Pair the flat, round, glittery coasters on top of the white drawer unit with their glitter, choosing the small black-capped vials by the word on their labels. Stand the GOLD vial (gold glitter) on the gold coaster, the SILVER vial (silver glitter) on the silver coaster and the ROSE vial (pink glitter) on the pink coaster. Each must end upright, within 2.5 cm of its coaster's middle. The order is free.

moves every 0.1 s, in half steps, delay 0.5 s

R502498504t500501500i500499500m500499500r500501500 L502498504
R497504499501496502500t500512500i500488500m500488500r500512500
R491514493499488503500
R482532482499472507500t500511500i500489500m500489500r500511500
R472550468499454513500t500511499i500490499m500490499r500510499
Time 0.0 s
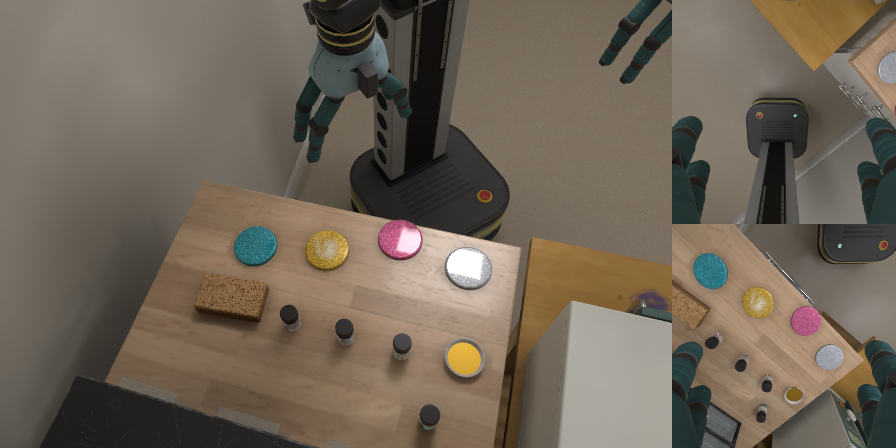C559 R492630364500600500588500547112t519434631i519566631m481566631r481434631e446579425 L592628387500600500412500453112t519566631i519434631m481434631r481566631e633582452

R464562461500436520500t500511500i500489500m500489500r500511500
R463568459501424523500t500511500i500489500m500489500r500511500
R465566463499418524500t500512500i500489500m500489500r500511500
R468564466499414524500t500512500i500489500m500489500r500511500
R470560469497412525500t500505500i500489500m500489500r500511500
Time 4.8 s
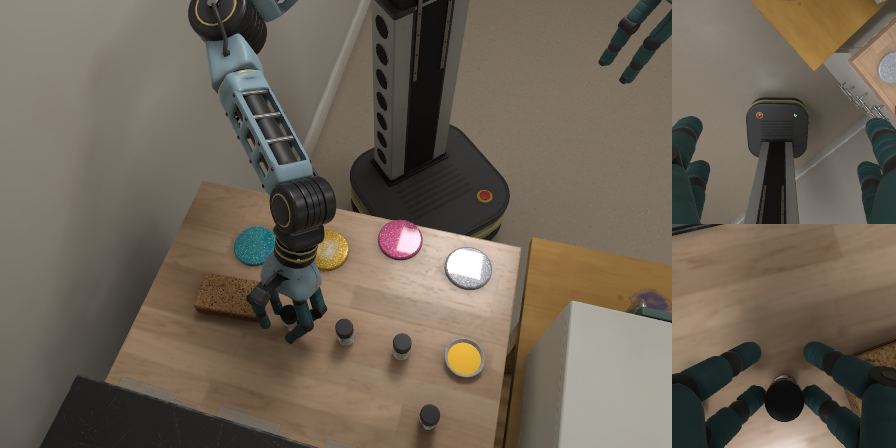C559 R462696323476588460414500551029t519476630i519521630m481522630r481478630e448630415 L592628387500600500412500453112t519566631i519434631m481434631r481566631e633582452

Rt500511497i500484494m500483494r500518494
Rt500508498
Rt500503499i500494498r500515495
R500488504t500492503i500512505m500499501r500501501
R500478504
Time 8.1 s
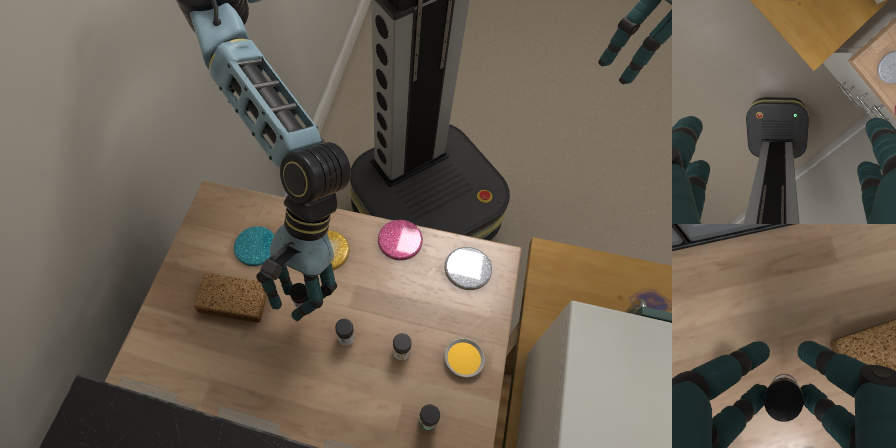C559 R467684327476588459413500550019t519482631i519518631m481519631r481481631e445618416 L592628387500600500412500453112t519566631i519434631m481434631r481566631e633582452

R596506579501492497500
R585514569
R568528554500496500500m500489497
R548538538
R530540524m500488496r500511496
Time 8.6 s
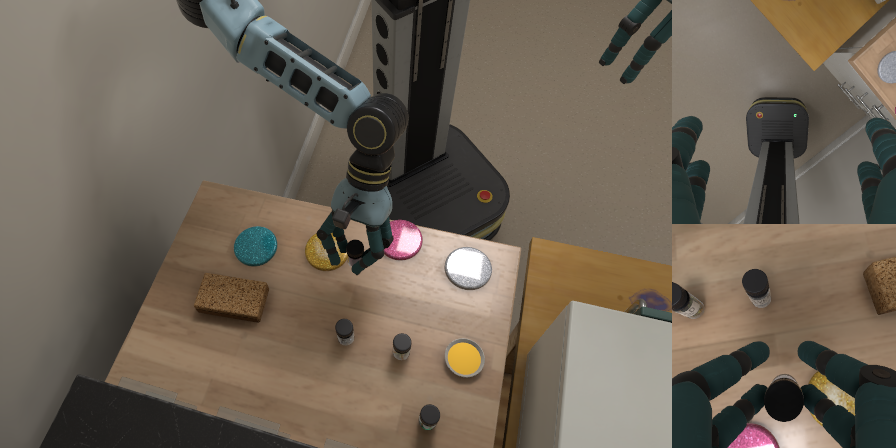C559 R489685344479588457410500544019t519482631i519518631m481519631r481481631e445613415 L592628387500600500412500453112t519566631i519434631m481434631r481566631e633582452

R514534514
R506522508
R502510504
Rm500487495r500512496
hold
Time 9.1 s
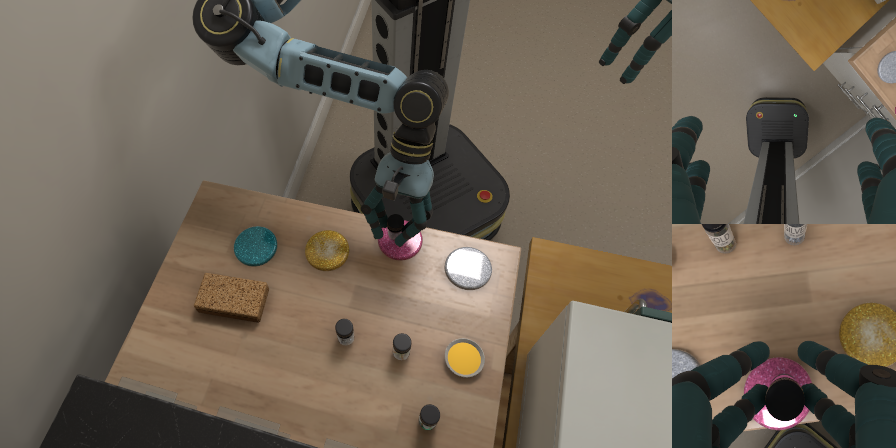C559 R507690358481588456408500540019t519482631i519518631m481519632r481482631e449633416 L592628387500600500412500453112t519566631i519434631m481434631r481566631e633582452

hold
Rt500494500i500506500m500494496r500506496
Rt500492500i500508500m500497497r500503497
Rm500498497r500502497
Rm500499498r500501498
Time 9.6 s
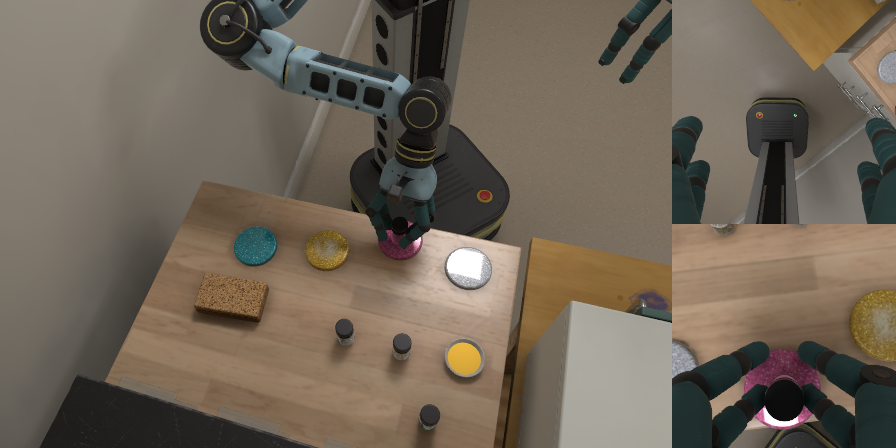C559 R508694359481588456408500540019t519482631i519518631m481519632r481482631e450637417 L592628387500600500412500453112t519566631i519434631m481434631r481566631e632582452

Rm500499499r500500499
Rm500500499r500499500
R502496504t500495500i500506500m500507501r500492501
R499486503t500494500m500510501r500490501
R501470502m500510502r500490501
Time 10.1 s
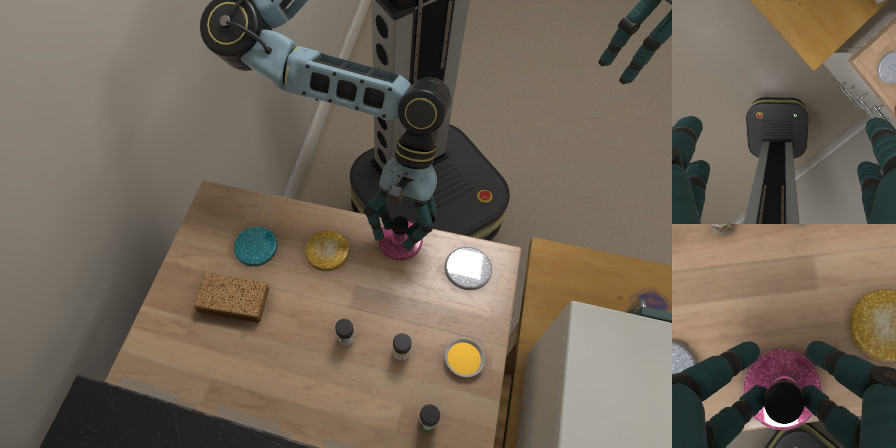C559 R508694359481588457408500540033t519475631i519525631m481520629r481480630e450637417 L592628387500600500412500453112t519566631i519434631m481434631r481566631e632582452

R500446496r500494501
R502430484498496501500
R503438451494490502500
R505460418491482504500
R507484397486478504500
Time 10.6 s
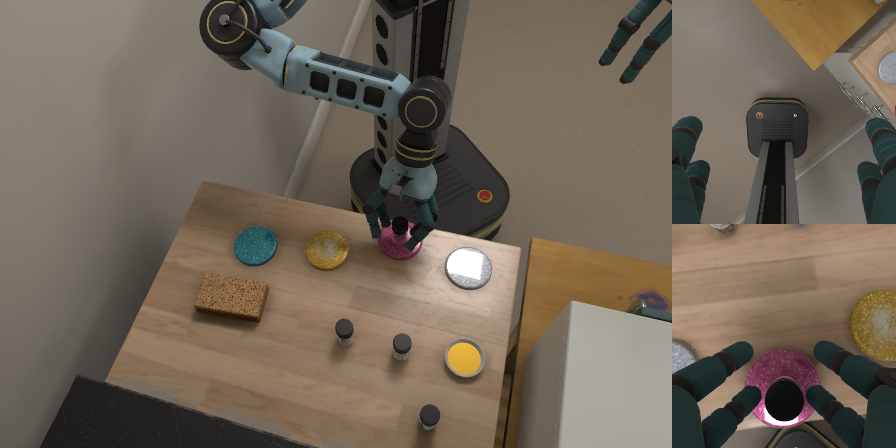C559 R508693359481588456408500540044t519470631i519530631m481526630r481473630e450636417 L592628387500600500412500453112t519566631i519434631m481434631r481566631e633582452

R508498395486478504500
R506502406486482504500
R505504424490486502500
R504502446492490501500
R502500464
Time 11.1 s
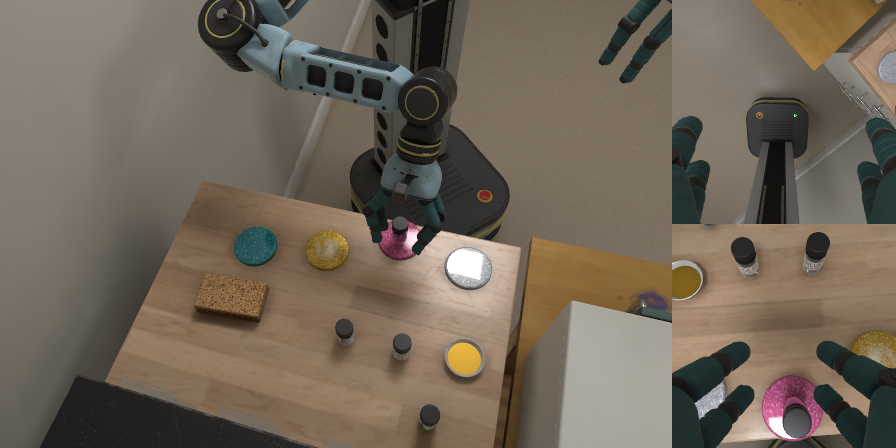C559 R508682349483586452406500533046t519469631i519531631m481531631r481469631e451634414 L592628387500600500412500453112t519566631i519434631m481434631r481566631e632582452

R501500482496496502500
hold
hold
hold
hold
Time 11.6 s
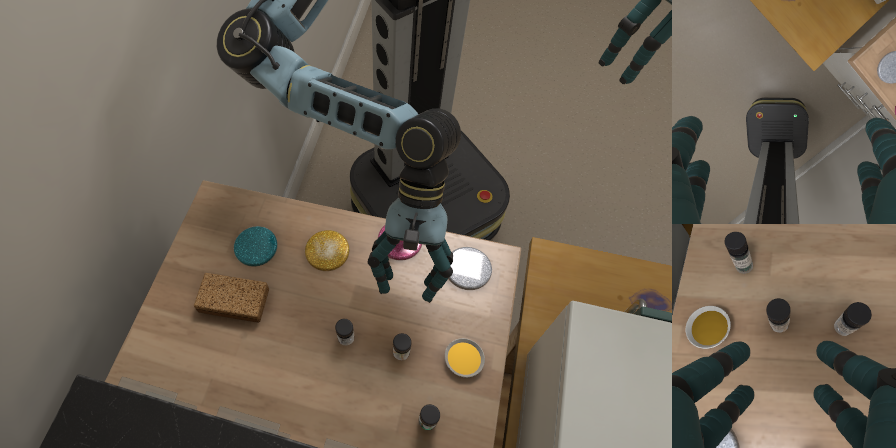C559 R509682330487583445403500522046t519468631i519531631m481531631r481469631e457639410 L592628387500600500412500453112t519566631i519434631m481434631r481566631e633582452

hold
hold
R501500502
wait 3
R500502494
R499508481
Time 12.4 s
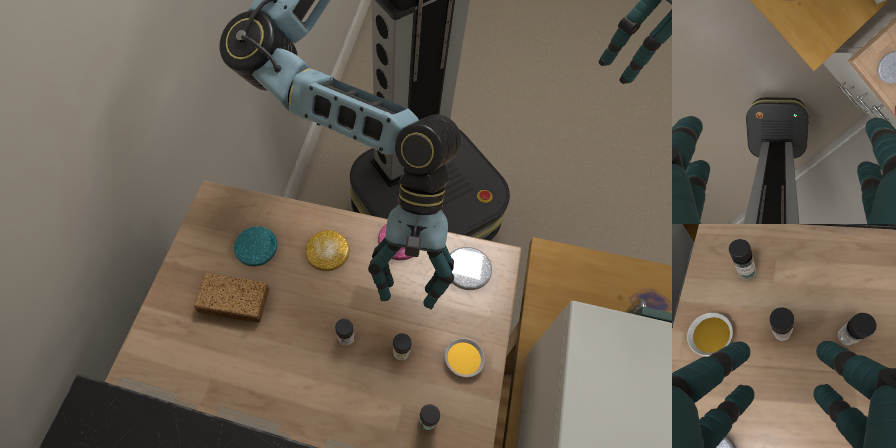C559 R510683329488582444402500521046t519468631i519531631m481531631r481469631e458639409 L592628387500600500412500453112t519566631i519434631m481434631r481566631e633582452

R494518459
R491528443497500499500
R488536436
R488540440t500501500i500499500m500499500r500501500
R490536450t500504499i500494499m500494499r500506499
R491532463t500504500i500495500m500495500r500504500
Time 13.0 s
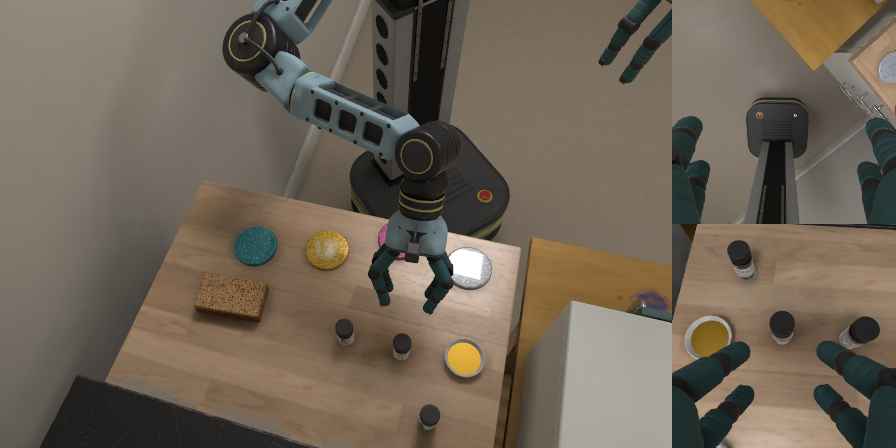C559 R509684326488582444402500521046t519468631i519531631m481531631r481469631e459640409 L592628387500600500412500453112t519566631i519434631m481434631r481566631e633582452

R494524476t500501500i500499500m500499500r500501500
R498516486t500504500i500494499m500494499r500506499
Rt500502500i500499500m500499500r500502500
Rt500504499i500494499m500494499r500506499
R501498502t500499501i500501501m500501501r500499501
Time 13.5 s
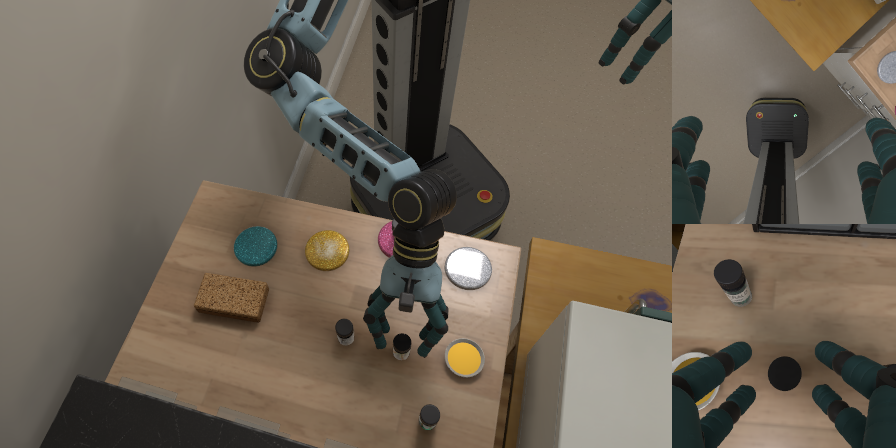C559 R507692313488582444402500521042t519471630i519528631m481528631r481471631e466644405 L592628387500600500412500453112t519566631i519434631m481434631r481566631e633582452

Rt500504501i500497501m500497501r500503501
Ri500497501m500497501r500503501
Rt500505500i500495500m500496500r500504500
Rt500506500i500495500m500495500r500505500
Rt500504499i500496499m500496499r500504499
Rt500506498i500491497m500491497r500509497
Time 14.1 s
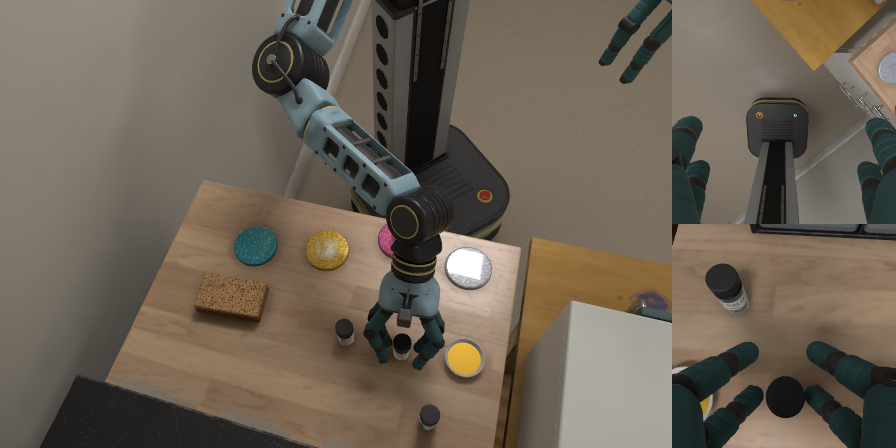C559 R506695310488582444402500521033t519475630i519524630m481524630r481476630e469645404 L592628387500600500412500453112t519566631i519434631m481434631r481566631e633582452

Rt500508497i500487495m500485495r500514495
R499490503t500507497i500487495m500485494r500515494
R499478503i500492497r500515495
R502458504t500494503i500509504m500499501r500502501
R502444504
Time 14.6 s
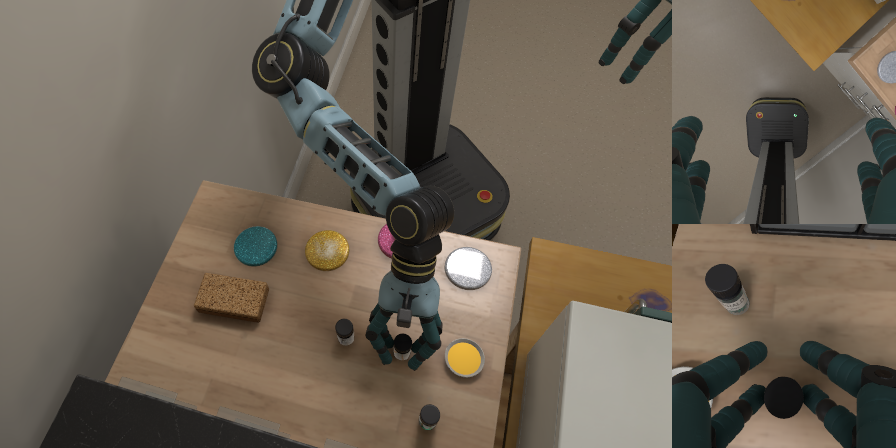C559 R506695310488582444402500521021t519481631i519519631m481520631r481480631e469645404 L592628387500600500412500453112t519566631i519434631m481434631r481566631e633582452

R502446504
R499456503r500504500
R501472502m500497499r500504499
Rm500496499r500505499
hold
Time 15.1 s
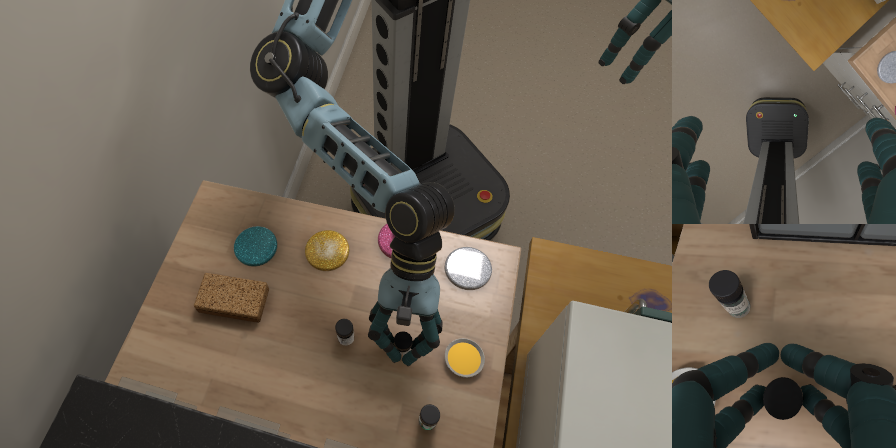C559 R506692310488582444402500521003t519488629i519507627m481518631r481480631e469644404 L592628387500600500412500453112t519566631i519434631m481434631r481566631e633582452

Rm500495499
Rr500505498
R498498505m500494498r500506498
R493498514
R486498528r500506498
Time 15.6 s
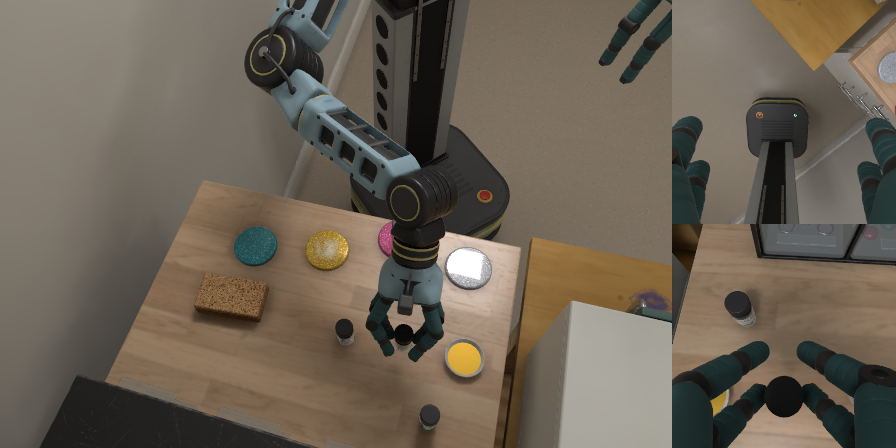C559 R506684310488582444402500521019t519482631i519517631m481520632r481480632e467641403 L592628387500600500412500453112t519566631i519434631m481434631r481566631e633582452

R470498552m500493498
R455498573e432472544
R443498591502502499500r500507497e416446553
R434498601502504499500m500493497
R435496603m500492497
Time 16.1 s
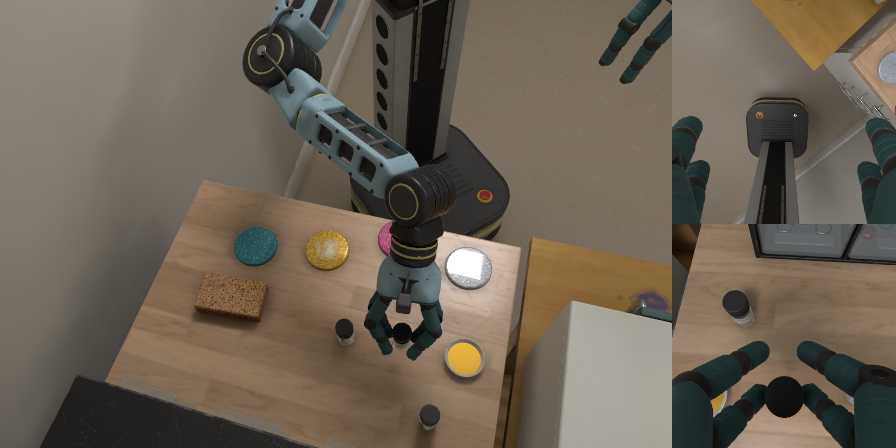C559 R505684311488582444402500521019t519482631i519517631m481520632r481481632e467641403 L592628387500600500412500453112t519566631i519434631m481434631r481566631e633582452

R443496602e455282512
R448500604503500501500r500508498e494274502
R442504605504502500500m500492498e517312510
R439512597504504500500r500509498
R442522585m500491498
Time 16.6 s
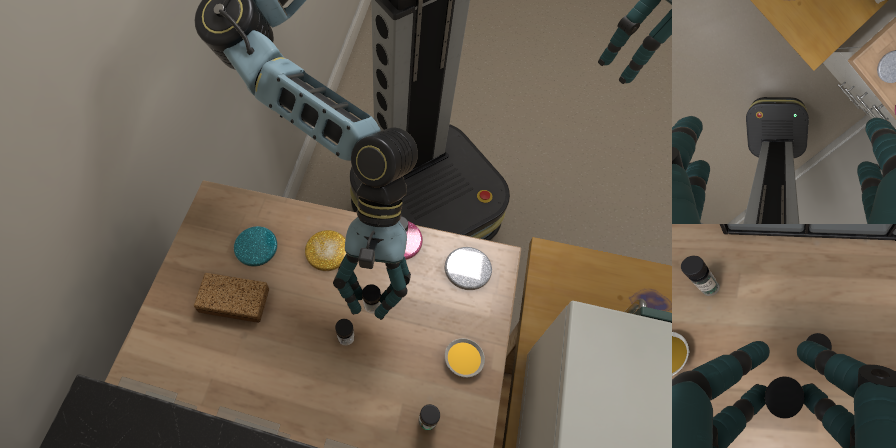C559 R495684325488581443403501522019t519482631i519517631m481519632r481481631e451631413 L592628387500600500412500453112t519566631i519434631m481434631r481566631e633582452

R457534563r500509497
R472542542 L499498503
R488538522m500490497r500510497
R495530513
R500516506r500510497
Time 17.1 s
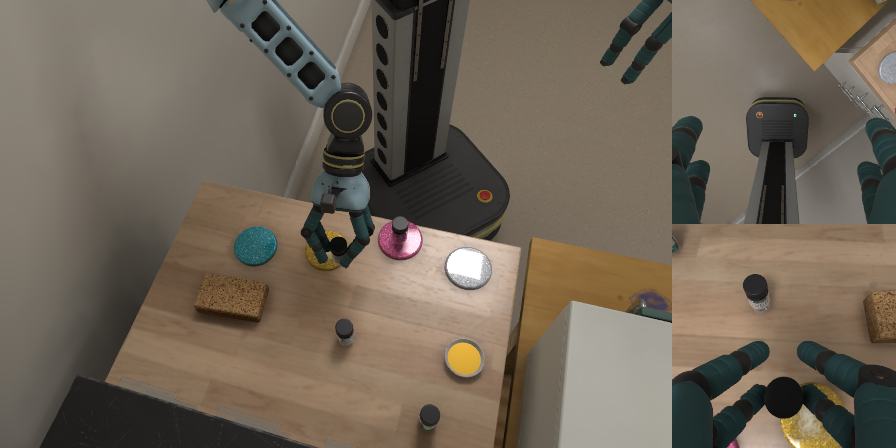C559 R482685348487581443403500523019t519482631i519517631m481519631r481481631e447590416 L592628387500600500412500452112t519566631i519434631m481434631r481566631e633582452

R500506506500502500500
Rr500511497
Rm500489497
Rm500489496
Rt500497500i500504500m500492497r500508497
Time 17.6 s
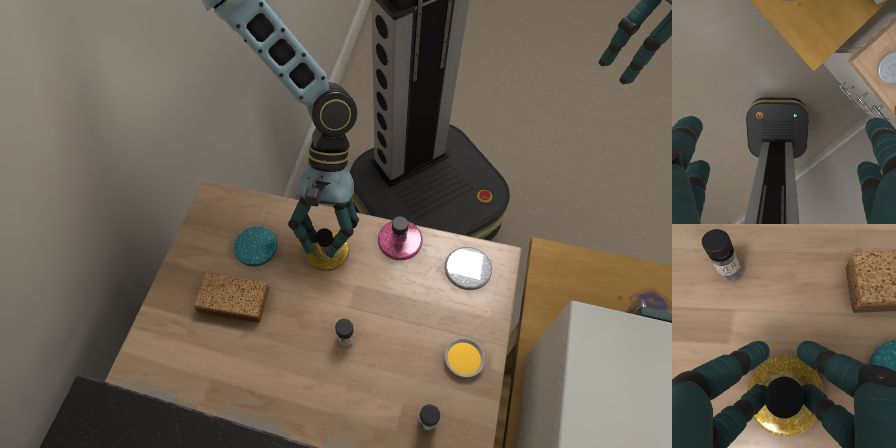C559 R477693355487582444403500524019t519482631i519517631m481519632r481481631e446590418 L592628387500600500412500453112t519566631i519434631m481434631r481566631e633582452

Rt500492499i500508500m500498497r500502497
Ri500508500m500499497r500501497
Rt500495500m500500498r500500498
Rm500501499r500499499
R501498502m500502500r500499500
Rt500497500i500503500m500505501r500495501
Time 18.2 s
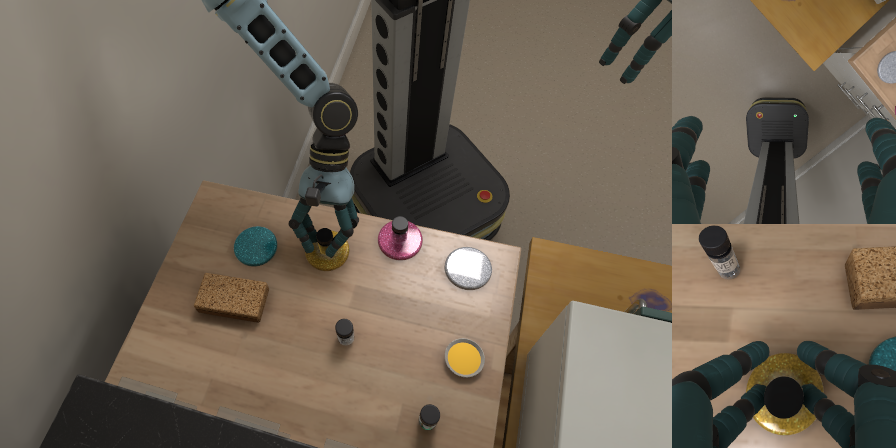C559 R477694355486582444403500524020t519482632i519518631m481519631r481481631e446590418 L592628387500600500412500453112t519566631i519434631m481434631r481566631e633582452

R501488502t500494500i500506500m500510501r500490501
R501474502t500495500m500509502r500490502
R503450497498498501500m500507501r500493501
R508428488496494502500
R522436465492490501500
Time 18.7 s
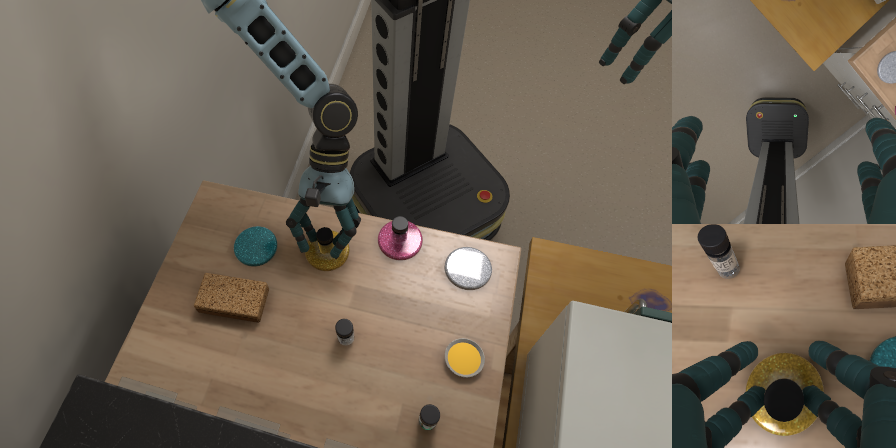C559 R477694355486582444403500525035t519474631i519526631m481521629r481479629e446591418 L592628387500600500412500453112t519566631i519434631m481434631r481566631e633582452

R539458438488486503500e505512485
R545484425488484503500
R540498429488486503500
R530504446
R522502465494494500500
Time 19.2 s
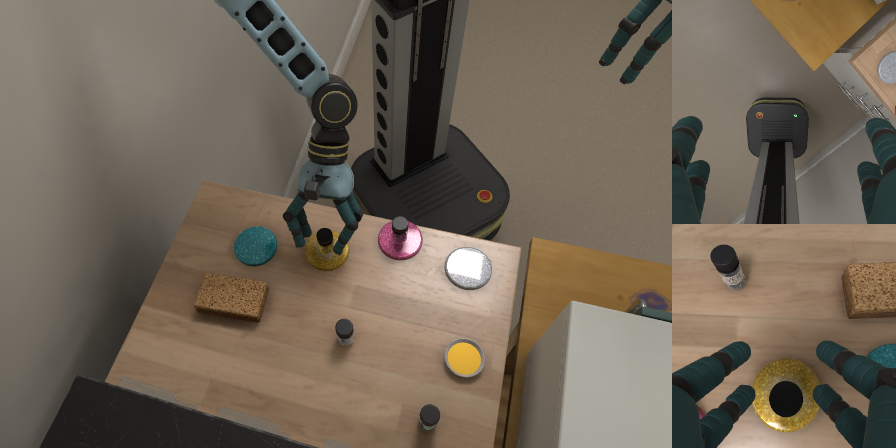C559 R477687354487581443403500523046t519469631i519531631m481531631r481469631e447584419 L592628387500600500412500453112t519566631i519434631m481434631r481566631e633582452

R512500482
hold
hold
hold
hold
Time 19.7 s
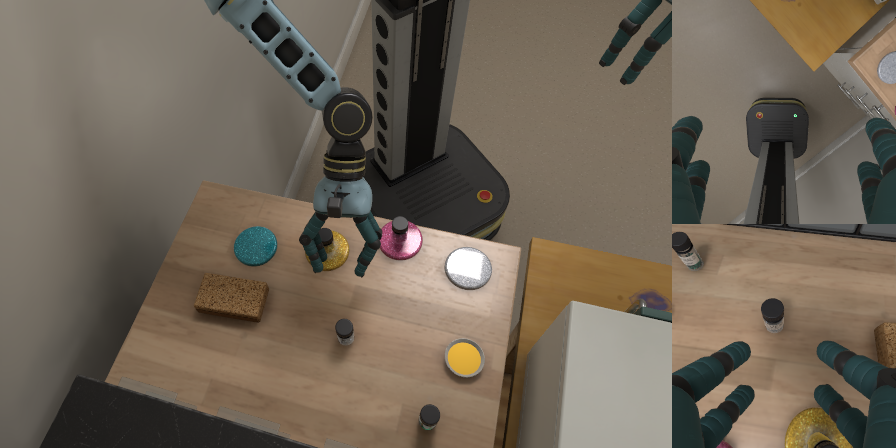C559 R486682340491577437401500514046t519469631i519531631m481531631r481469631e447592416 L592628387500600500412500453112t519566631i519434631m481434631r481566631e633582452

R501504493
R500508478
R497520456497500499500
R493528438
R490536430
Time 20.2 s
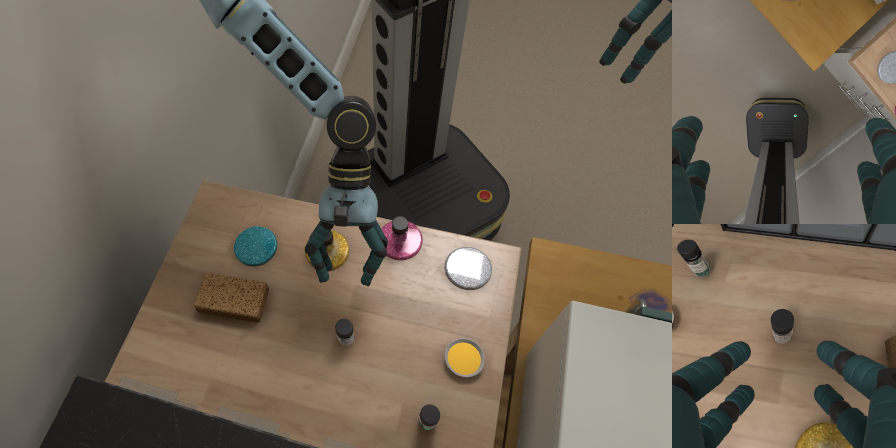C559 R487682337492576435401500512046t519469631i519531631m481531631r481469631e446595415 L592628387500600500412500453112t519566631i519434631m481434631r481566631e633582452

R489540433t500501500i500499500m500499500r500501500
R493540447t500504499i500493499m500494499r500506499
R498536460t500505500i500495500m500496500r500505500
R500528474t500502500i500498500m500498500r500502500
R502518484t500505499i500493499m500493499r500507499
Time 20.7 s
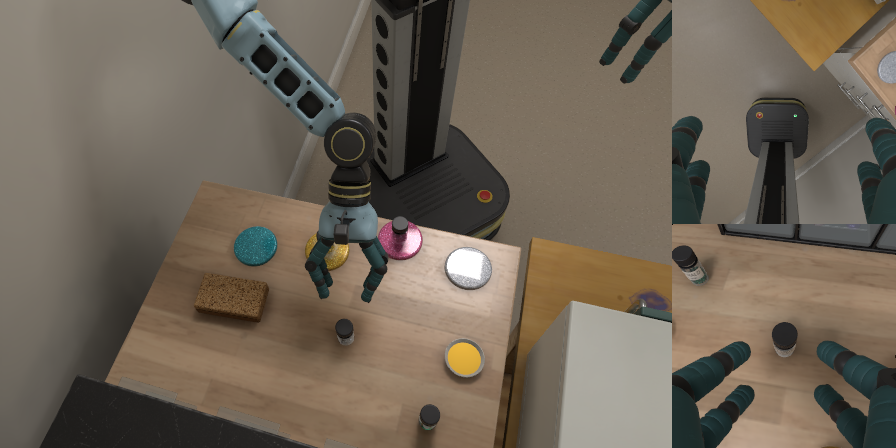C559 R487686330492576435401500512046t519469631i519531631m481531631r481469631e445607415 L592628387500600500412500453112t519566631i519434631m481434631r481566631e633582452

R501508493t500502500i500497500m500497500r500503500
Rt500506499i500491498m500491498r500509498
Rt500499501i500502501m500502501r500498501
Rt500504501i500497501m500497501r500503501
Rt500504501i500497501m500498501r500502501
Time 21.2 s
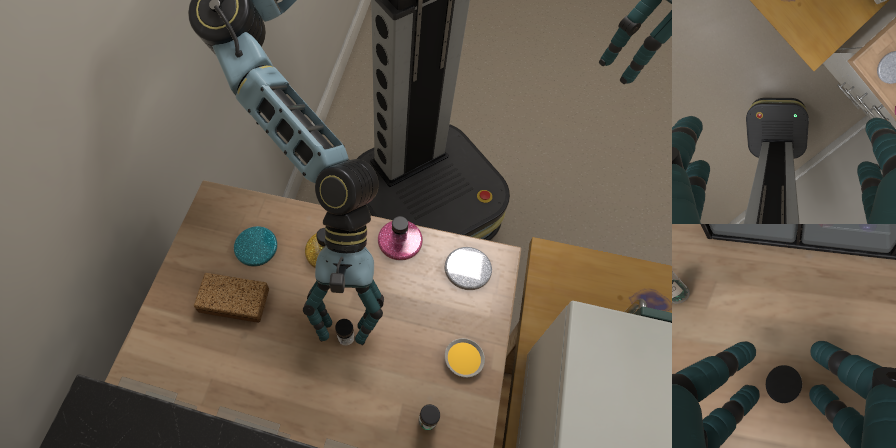C559 R485694318492576435401500512038t519473631i519527631m481528631r481473631e449631415 L592628387500600500412500453112t519566631i519434631m481434631r481566631e633582452

Rt500505500r500504500
Rt500501500i500499500m500499500r500501500
Rt500504498i500494498m500494498r500506498
Rt500507497i500489496m500488496r500511496
Rt500510496i500484494m500484494r500516494
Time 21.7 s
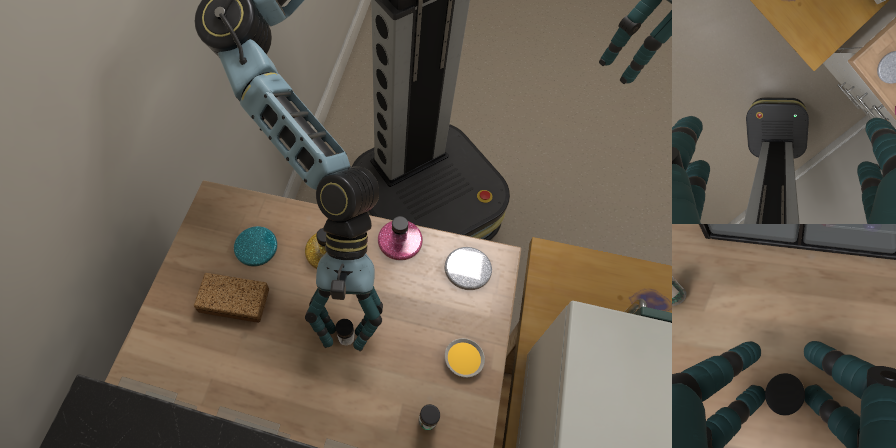C559 R485695317492575435401500512030t519476631i519522630m481523630r481478630e450633415 L592628387500600500412500453112t519566631i519434631m481434631r481566631e633582452

hold
Rt500504499i500493497
R499490503t500493504i500512505m500499501r500501501
R499478503
R500458504m500498501
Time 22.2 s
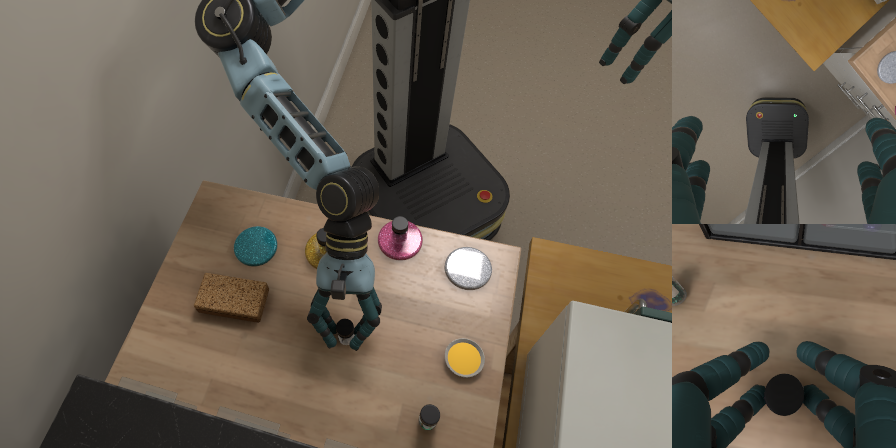C559 R485695317492575435401500512015t519484630i519515630m481519630r481481630e450633415 L592628387500600500412500453112t519566631i519434631m481434631r481566631e633582452

R502446504r500503500
R502446504t500499500m500496500
R502456504r500504500
R502472504
Rm500495499r500505499
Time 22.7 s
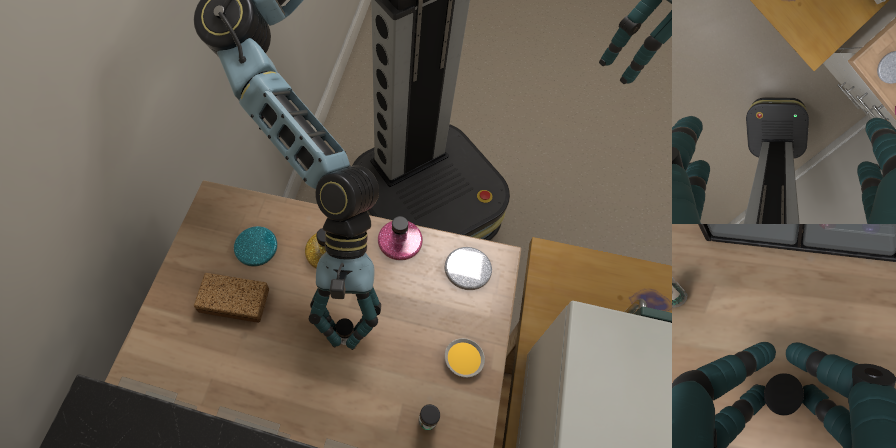C559 R485694317492575435401500512011t519485631i519512629m481520631r481480631e449632415 L592628387500600500412500453112t519566631i519434631m481434631r481566631e633582452

R499494503
Rr500506498
Rm500495498
Rm500494498
Rr500506498
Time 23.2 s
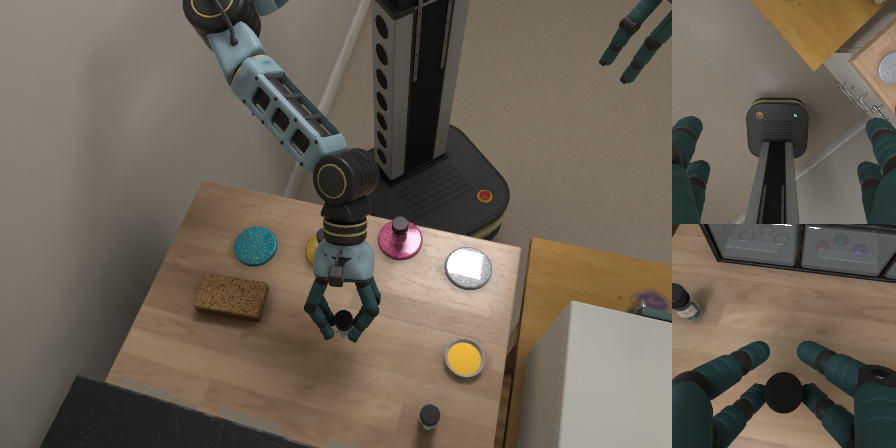C559 R485685317492575434401500512019t519482631i519517631m481520632r481480632e447626415 L592628387500600500412500453112t519566631i519434631m481434631r481566631e633582452

R505498507
R515498511500496500500m500493497r500507497
R533498521500490500500
R556498535500482500500
R576498546500474500500
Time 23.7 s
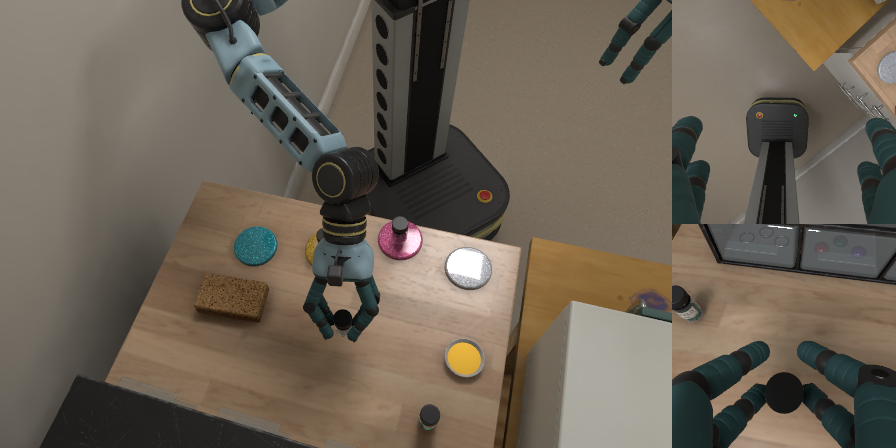C559 R485684317492575435401500512019t519482631i519517631m481519632r481481632e447625415 L592628387500600500412500453112t519566631i519434631m481434631r481566631e633582452

R589496552500466500500m500492498r500508497
R591498553500460500500
R590498554500456500500
R589498552500456500500
R589498552500456500500m500491497r500509497
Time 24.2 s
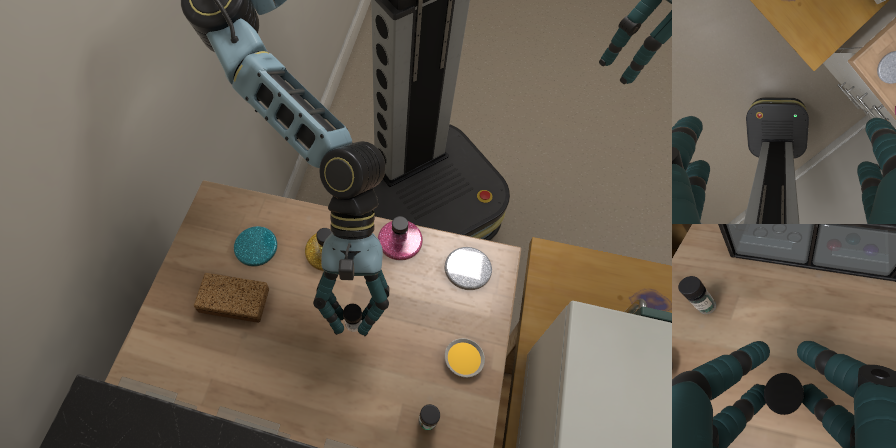C559 R489684319494575434400500509019t519482631i519517631m481519631r481481631e447625415 L592628387500600500412500453112t519566631i519434631m481434631r481566631e633582452

R592498555501456497500
R597500555501458497500m500490497
R596504553501464497500
R588514550500472500500
R572526542500482500500m500490497r500510498
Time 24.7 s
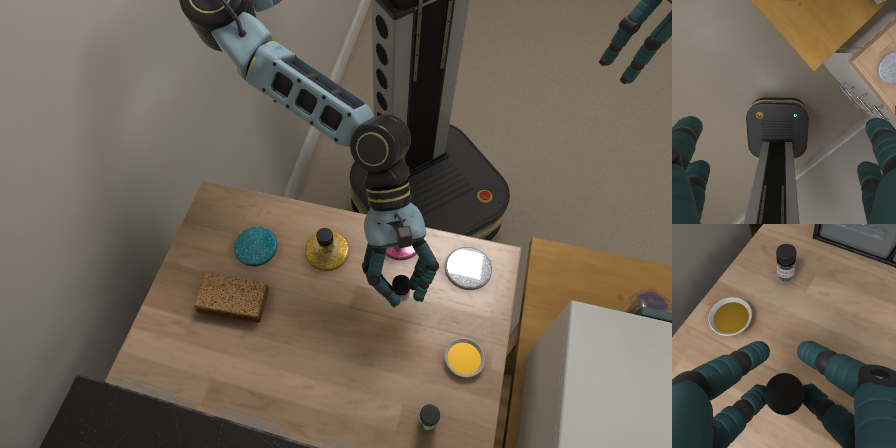C559 R510684330514575435402499479019t519482631i519517631m481519631r481481631e446624415 L592628387500600500412500453112t519566631i519434631m481434631r481566631e633582452

R550536531m500489497
R530540520
R515534511
R507522506
Rr500511496
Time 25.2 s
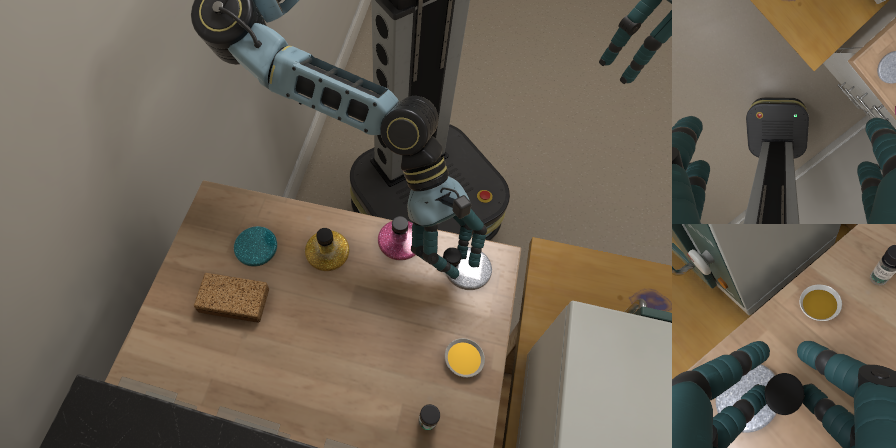C559 R530685341532575442412500452019t519482631i519517631m481519631r481481631e450632414 L592628387500600500412500453112t519566631i519434631m481434631r481566631e633582452

Rm500489496
Rr500512496
hold
Rm500488496r500512496
Rt500492500i500508500m500497497r500504497
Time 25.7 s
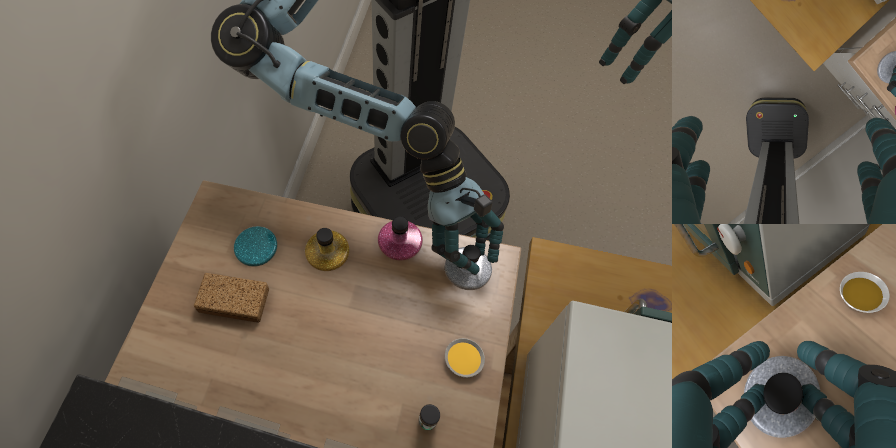C559 R537693345534575444414500448019t519482631i519517631m481518631r481481632e454640415 L592628387500600500412500453112t519566631i519434631m481434631r481566631e633582452

Rm500498497r500502497
Rm500499498r500501497
Rm500500499r500500498
R502498504m500501499r500500499
Rm500501500r500499500
R500494504t500492500i500509500m500511501r500489501
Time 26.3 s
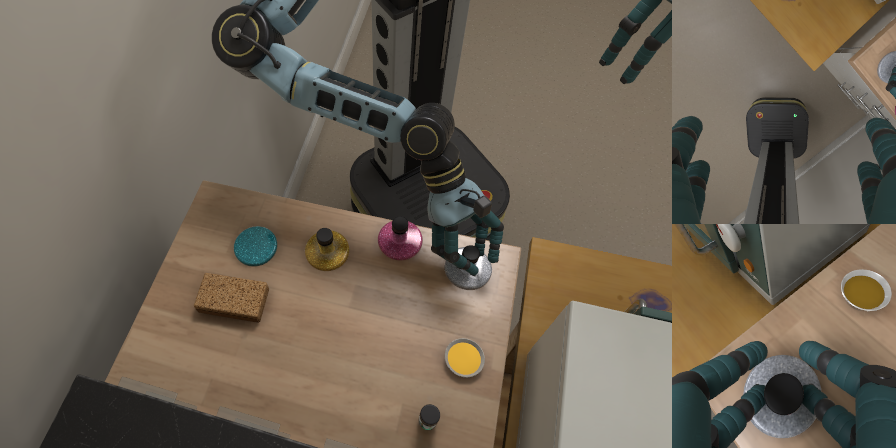C559 R537693345534575444414500448026t519478631i519521631m481519631r481481631e454640415 L592628387500600500412500453112t519566631i519434631m481434631r481566631e633582452

R500482504t500488500i500513500m500517501r500483501
R497464508t500489500r500484501
R495436513m500510501r500490501
R490414522
R481402532
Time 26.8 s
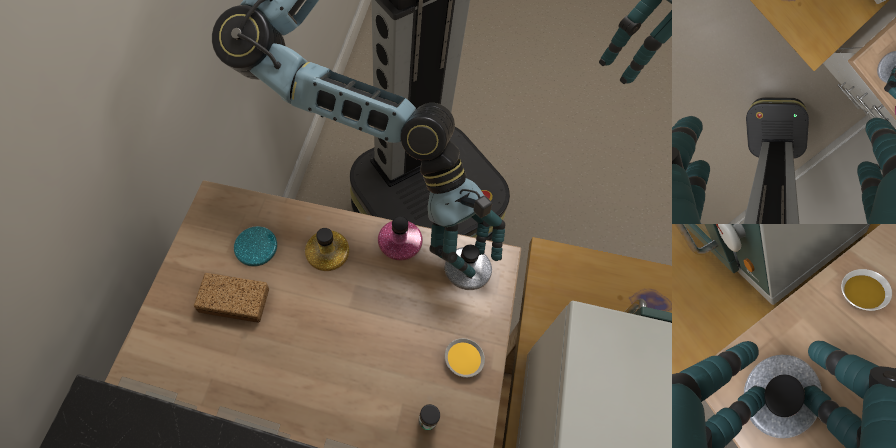C559 R538693345534575444414500448035t519474631i519525631m481521629r481479629e454640415 L592628387500600500412500453112t519566631i519434631m481434631r481566631e633582452

R476406540
R475418543
R480436541
R487456531
R491472521
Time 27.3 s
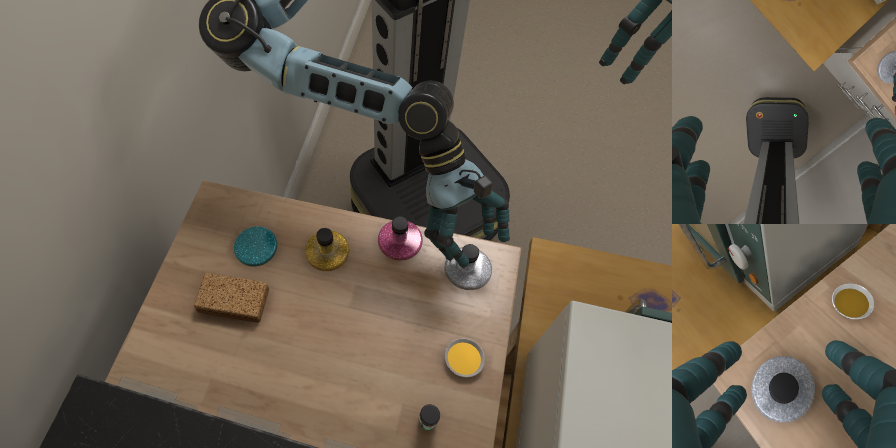C559 R536682348534575443414500449059t519462631i519538631m481538631r481462631e451634414 L592628387500600500412500453112t519566631i519434631m481434631r481566631e633582452

hold
hold
hold
hold
R500496504
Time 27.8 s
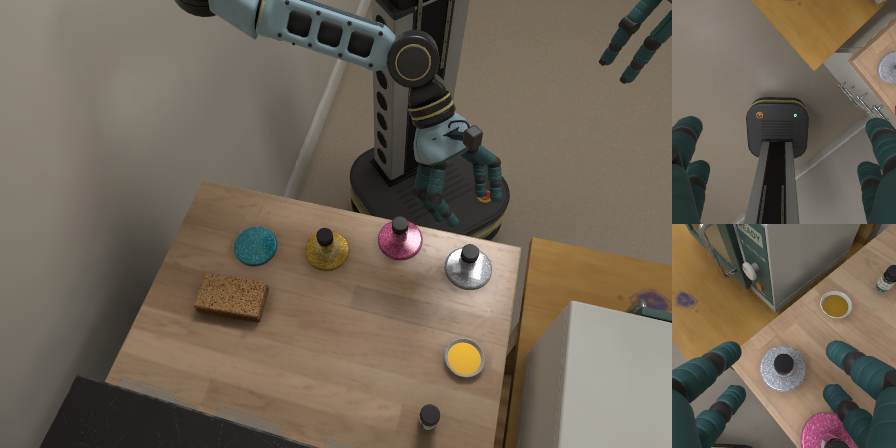C559 R532667355534575443414500449060t519462631i519538631m481538631r481462631e445607415 L592628387500600500412500453112t519566631i519434631m481434631r481566631e633582452

hold
hold
hold
hold
hold
hold
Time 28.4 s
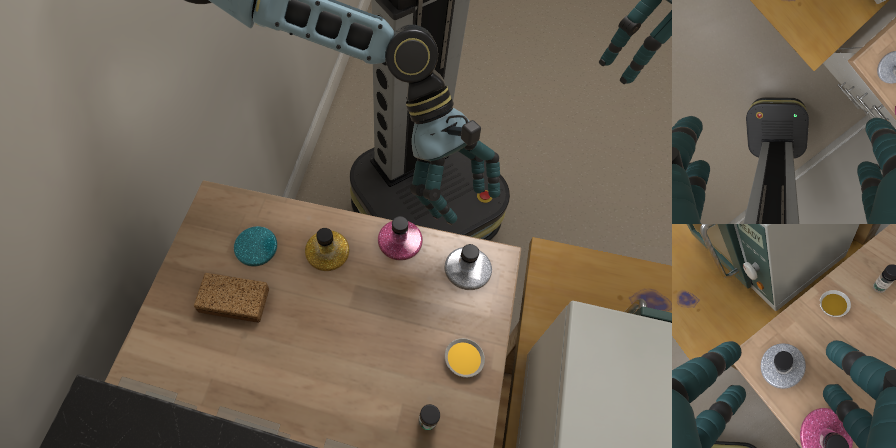C559 R531666356534575444414500448060t519462631i519538631m481538631r481462631e445602415 L592628387500600500412500453112t519566631i519434631m481434631r481566631e633582452

hold
hold
hold
hold
hold
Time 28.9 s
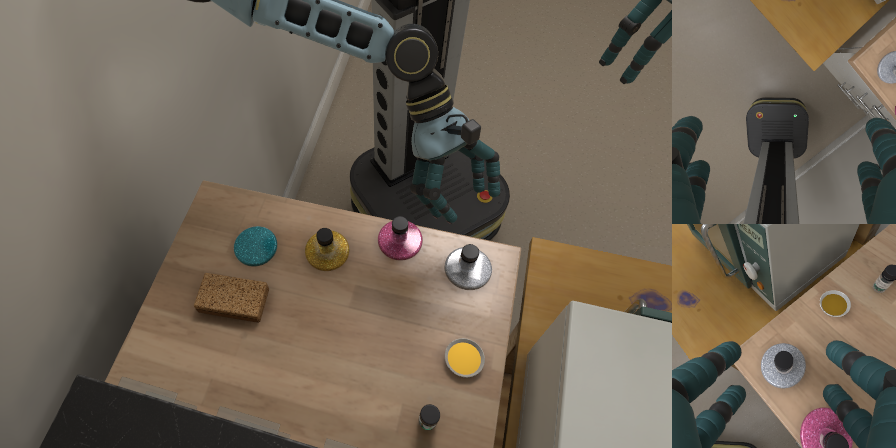C559 R531666356534575444414500448060t519462631i519538631m481538631r481462631e445602415 L592628387500600500412500453112t519566631i519434631m481434631r481566631e633582452

hold
hold
hold
hold
hold
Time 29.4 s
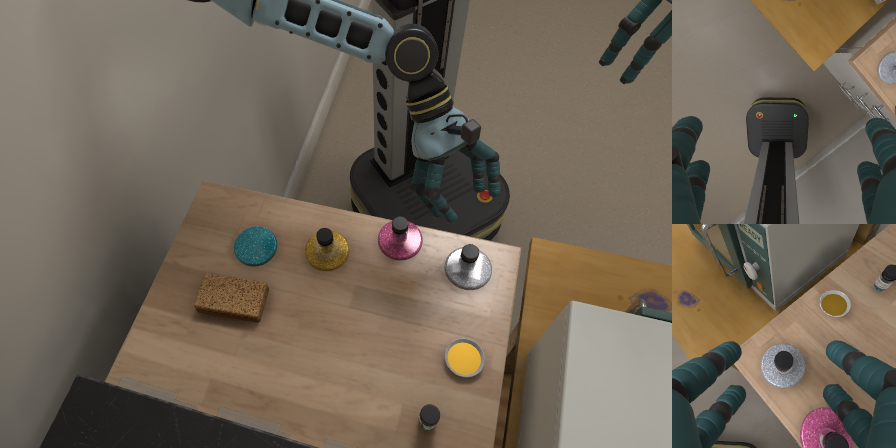C559 R531666356534575444414500448060t519462631i519538631m481538631r481462631e445602415 L592628387500600500412500453112t519566631i519434631m481434631r481566631e633582452

done
